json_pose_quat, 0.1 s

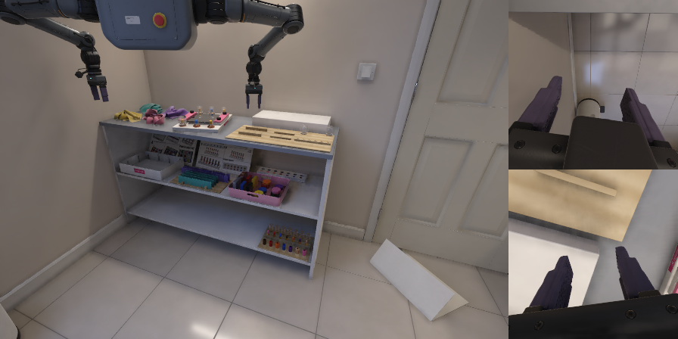R 347 -400 946, 0 0 -100, -8 100 0, 55. L 301 450 992, 0 0 -100, -53 -85 0, 76. Base. Camera -1108 -375 1239, 90 -2 -44, -2 -100 1
{"right": {"position": [0.347, -0.400, 0.946], "rotation": [0.001, -0.040, 0.999, 0.001], "gripper": 0.055}, "left": {"position": [0.301, 0.450, 0.992], "rotation": [0.000, -0.961, 0.277, -0.001], "gripper": 0.076}, "base": [0.000, 0.000, 0.000]}

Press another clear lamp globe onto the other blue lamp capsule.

{"right": {"position": [0.314, -0.445, 0.946], "rotation": [-0.003, -0.018, 1.000, -0.001]}, "left": {"position": [0.301, 0.450, 0.991], "rotation": [0.001, -0.961, 0.277, -0.001]}}
